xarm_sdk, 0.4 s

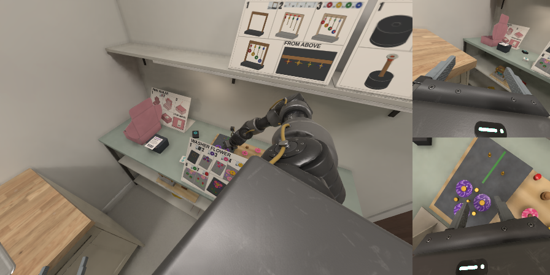R 425 -643 87, 43 -21 -87, -45 -89 0, 57. L 489 256 162, 81 -58 -7, -58 -81 -5, 110. Base. Head -48 45. Camera 104 -60 823, 47 -53 -71, -74 -67 0
right.set_servo_cartesian([424.6, -642.9, 87.1, -179.7, -29.0, -26.9])
right.set_gripper_position(441)
left.set_servo_cartesian([488.5, 255.9, 162.2, -144.9, -85.2, -70.5])
left.set_gripper_position(850)
base.move(0.0, 0.0, 0.0)
head.move(-48.0, 45.0)

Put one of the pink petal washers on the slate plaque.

right.set_servo_cartesian([325.1, -663.0, 89.5, -179.5, -27.3, -37.8])
left.set_servo_cartesian([489.0, 255.8, 162.0, -145.3, -85.1, -70.0])
base.move(0.1, 0.0, 0.0)
